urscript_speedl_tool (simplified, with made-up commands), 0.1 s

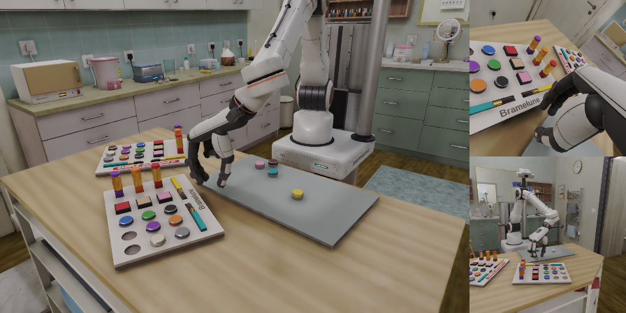R -71 367 700, -1 100 0, -88 -1 48, 34, tips 21 39 177, 34 94 178, 9 94 178, -14 56 92, -30 56 83. Base. Camera 421, -1 40 91, 100 3 0

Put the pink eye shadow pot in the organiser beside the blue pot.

speedl(in_tool([-0.218, -0.059, 0.000, 0.00, 0.00, 0.00]), a=5)
rq_move(192)
set_thumb([0.000, 0.000, 0.000])
set_index([0.000, 0.000, 0.000])
set_middle([0.000, 0.000, 0.000])
set_ring([0.000, 0.000, 0.000])
set_little([0.000, 0.000, 0.000])
set_base([0.000, 0.000, 0.00])
